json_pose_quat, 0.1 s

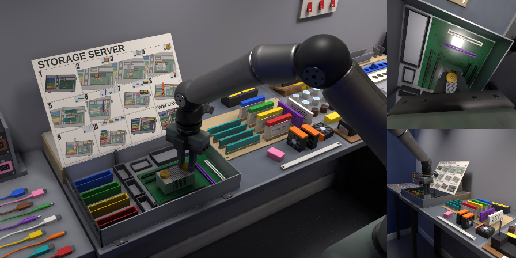R 538 294 64, 0 0 -100, -91 -42 0, 23. Camera -227 790 825, 68 -46 -57, -53 -85 4
{"arm": {"position": [0.538, 0.294, 0.064], "rotation": [0.002, -0.844, 0.537, 0.001], "gripper": 0.023}}

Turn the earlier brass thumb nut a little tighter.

{"arm": {"rotation": [0.002, -0.746, 0.666, 0.001], "gripper": 0.013}}
